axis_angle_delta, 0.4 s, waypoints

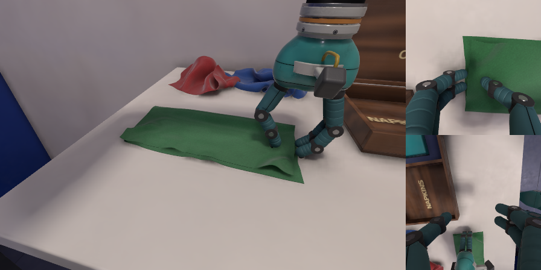R 410 -241 180, 1 0 -100, -100 8 -1, 70, tips 0 -44 146, 12 43 146, -12 42 147. L 460 -48 17, 0 0 -100, 7 100 0, 21, tips 0 20 145, 12 -18 147, -12 -18 147. Base. Head 14 34. Camera 194 22 194, 80 20 -57, 25 -97 0

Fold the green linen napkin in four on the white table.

right position: 0.0 0.0 0.0; gripper: 7.0; thumb: 0.0 0.0 0.0; index: 0.0 0.0 0.0; middle: 0.0 0.1 0.0
left position: 0.0 0.5 -0.2; rotation: -0.06 0.97 0.25 0.2; gripper: 0.6; thumb: 0.0 -0.8 0.0; index: 0.0 0.8 0.0; middle: 0.0 0.8 0.0
base: 0.0 0.0 0.0
head: 0.0 -0.1
